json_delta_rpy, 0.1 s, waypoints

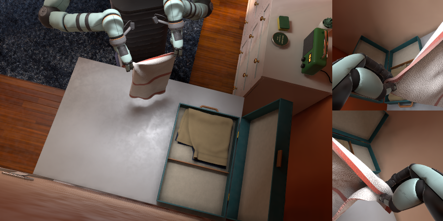R 501 -160 461, 9 2 -100, 99 13 9, 0, tips 13 37 101, 18 49 105, 3 46 104. L 483 54 462, 9 1 -100, -99 -5 -9, 0, tips 13 -38 103, 18 -47 106, 3 -44 104. Base. Camera 1045 -209 1495, -29 14 -95, 26 96 7

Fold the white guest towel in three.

{"right": {"position": {"x": 0.0, "y": -0.2, "z": -0.3}, "thumb": {"thumb_x": 3.7, "thumb_y": 22.1, "thumb_z": -12.2}, "index": {"index_x": -1.4, "index_y": -20.3, "index_z": -10.1}, "middle": {"middle_x": 0.8, "middle_y": -7.5, "middle_z": -3.7}}, "left": {"position": {"x": -0.3, "y": 0.5, "z": -0.7}, "rotation": {"roll": 0.4, "pitch": 0.2, "yaw": 0.1}, "thumb": {"thumb_x": 3.5, "thumb_y": -24.5, "thumb_z": -14.2}, "index": {"index_x": -2.2, "index_y": 20.3, "index_z": -10.5}, "middle": {"middle_x": 0.9, "middle_y": 6.2, "middle_z": -3.4}}, "base": {"forward": 0.1, "left": -0.4, "turn_left": 0.1}}
